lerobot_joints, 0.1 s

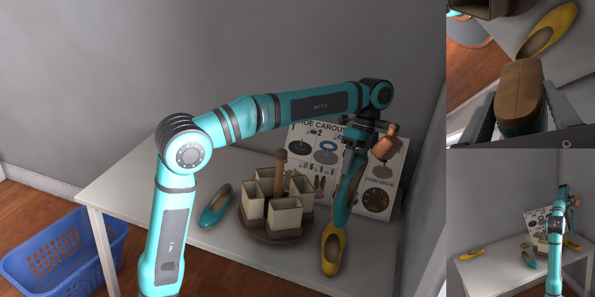R joints 57 6 85 -15 107 72, 336 -524 297, -37 13 -92, 68 -64 -36, 54. Camera -599 -334 925, 83 17 -53, 20 -98 0
{"j1.pos": 57.1, "j2.pos": 5.9, "j3.pos": 84.7, "j4.pos": -14.7, "j5.pos": 107.3, "j6.pos": 72.1, "grip.pos": 49}

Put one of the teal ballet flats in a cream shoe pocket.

{"j1.pos": 55.0, "j2.pos": 2.3, "j3.pos": 83.8, "j4.pos": -8.5, "j5.pos": 105.7, "j6.pos": 50.6, "grip.pos": 41}
